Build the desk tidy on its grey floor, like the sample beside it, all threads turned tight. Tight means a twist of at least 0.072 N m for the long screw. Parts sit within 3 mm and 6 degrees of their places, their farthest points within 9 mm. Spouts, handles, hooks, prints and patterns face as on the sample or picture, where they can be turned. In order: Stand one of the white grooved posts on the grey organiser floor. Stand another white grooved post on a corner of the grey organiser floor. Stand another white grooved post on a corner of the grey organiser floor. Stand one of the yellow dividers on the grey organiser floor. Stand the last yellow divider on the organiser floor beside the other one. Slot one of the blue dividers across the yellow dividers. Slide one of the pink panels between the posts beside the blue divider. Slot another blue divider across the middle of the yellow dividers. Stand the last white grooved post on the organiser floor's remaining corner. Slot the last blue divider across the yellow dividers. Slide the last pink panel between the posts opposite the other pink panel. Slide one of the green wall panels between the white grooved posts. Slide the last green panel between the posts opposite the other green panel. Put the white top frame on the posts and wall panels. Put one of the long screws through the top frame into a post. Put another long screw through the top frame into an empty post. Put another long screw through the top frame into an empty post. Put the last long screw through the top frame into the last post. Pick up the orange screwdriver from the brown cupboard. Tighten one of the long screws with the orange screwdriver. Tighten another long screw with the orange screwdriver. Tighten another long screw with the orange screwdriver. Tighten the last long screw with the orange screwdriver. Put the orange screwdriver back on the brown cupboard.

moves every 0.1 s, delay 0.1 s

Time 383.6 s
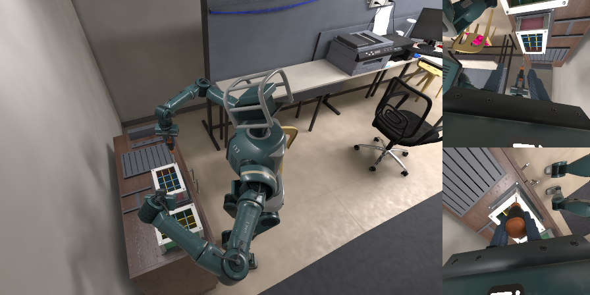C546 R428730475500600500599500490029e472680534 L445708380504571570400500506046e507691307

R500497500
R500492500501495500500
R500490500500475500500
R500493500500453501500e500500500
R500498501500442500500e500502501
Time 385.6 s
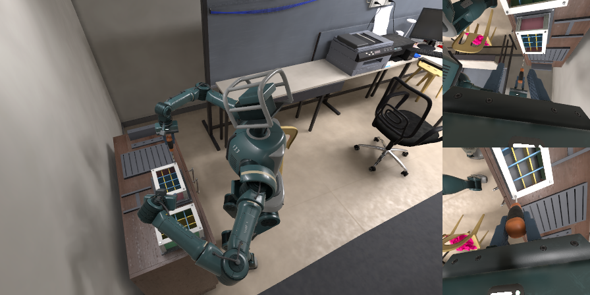C546 R428727475499600497405498470029e472687536 L445708380504571570400500506046e507691307

R500500499500440500500e498504498
R499500500500441500500
R500502500500441501500e499502499
R500505500500445500500
R500507500500468500500
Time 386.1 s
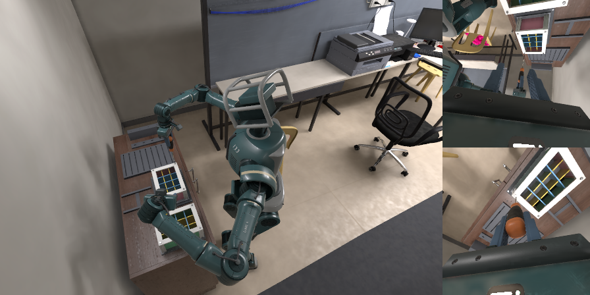C546 R428727475500600498483498401029e471688534 L445708380504571570400500506046e507691307

R500508500500495500500
R500505500500517500500
R500502500500531500500
R500501500499543501500e502498503
R500500500499551501500
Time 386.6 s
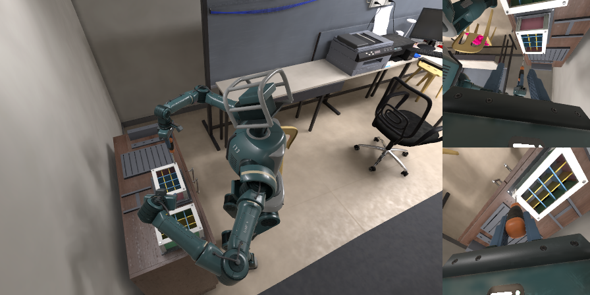C546 R428730475501600498469499405029e471690534 L445708380504571570400500506046e507691307

R499500500499554500500
R499500500499555500500e501496501
R500500500499556501500
R500500499499556501500
R500500499499555501500e501496501
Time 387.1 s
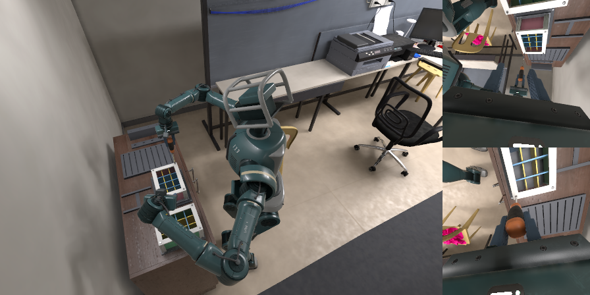C546 R428730476499600497403499475029e472689536 L445708380504571570400500506046e507691307

R499500499499556500500
R499500499499556501500
R500500499499556501500e502496502
R500500500499555501500
R499500500499556501500
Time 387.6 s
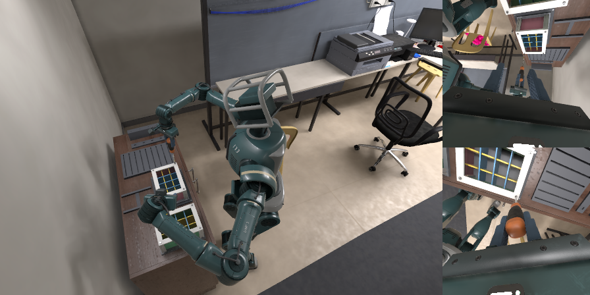C546 R429730475498600498429500570029e472687536 L445708380504571570400500506046e507691307

R499500500499556501500e500496499
R499500499500556501500
R499500499500556501500
R499500500500555501500e501495500
R499501500499555501500
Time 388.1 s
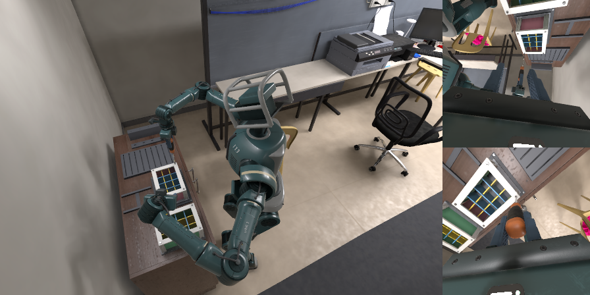C546 R428730475499600500524500597029e472685535 L445708380504571570400500506046e507691307

R500501500499556501500
R500501500500556501500e501496500
R499501500500555500500
R499501500500556500500
R499500500500552501500e501493499
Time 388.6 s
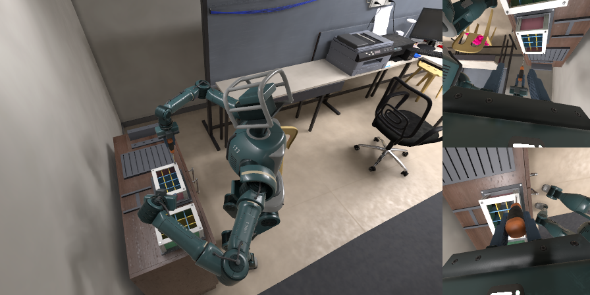C546 R428730475500600500596500530029e472683535 L445708380504571570400500506046e507691307

R500496500500532501500
R500492500500508501500
R500491500500478501500
R500494500500454500500
R500498500501443500500
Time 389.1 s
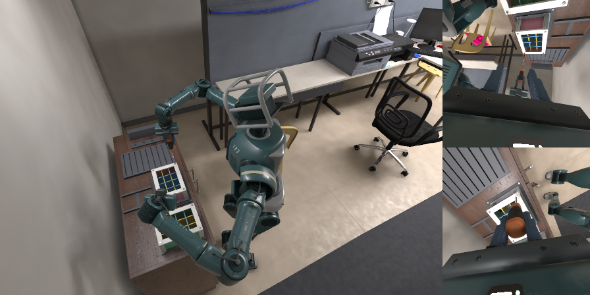C546 R428727475499600500599501514029e472680534 L445708380504571570400500506046e507691307

R500499500501440500500e500503501
R501499500500440499500
R500499501500441500500
R500500501500440500500e500504502
R500500500501440500500
